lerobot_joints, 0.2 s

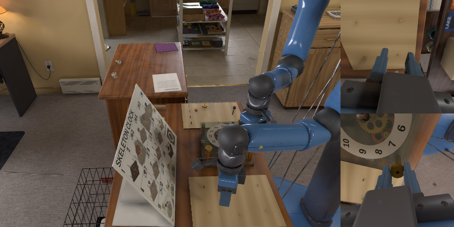R joints -50 13 94 0 -107 114, 355 118 113, 0 0 -100, -89 -45 1, 26. L joints 17 12 92 0 -104 150, 488 340 92, 0 0 -100, 23 97 0, 35. Torso joints 759. Base. Camera 644 834 752, 0 -81 -58, -100 2 -2
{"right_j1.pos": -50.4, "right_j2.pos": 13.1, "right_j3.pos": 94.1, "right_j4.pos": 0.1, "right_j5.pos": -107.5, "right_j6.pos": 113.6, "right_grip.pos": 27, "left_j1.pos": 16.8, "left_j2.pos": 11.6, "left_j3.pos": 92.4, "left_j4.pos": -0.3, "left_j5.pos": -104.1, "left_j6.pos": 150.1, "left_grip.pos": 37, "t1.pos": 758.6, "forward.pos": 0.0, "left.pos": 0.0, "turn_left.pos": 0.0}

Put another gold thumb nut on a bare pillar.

{"right_j1.pos": -51.4, "right_j2.pos": 13.7, "right_j3.pos": 92.3, "right_j4.pos": 0.1, "right_j5.pos": -106.3, "right_j6.pos": 114.7, "right_grip.pos": 0, "left_j1.pos": 16.8, "left_j2.pos": 11.6, "left_j3.pos": 92.4, "left_j4.pos": -0.3, "left_j5.pos": -104.0, "left_j6.pos": 150.0, "left_grip.pos": 37, "t1.pos": 758.6, "forward.pos": 0.1, "left.pos": 0.0, "turn_left.pos": 0.0}
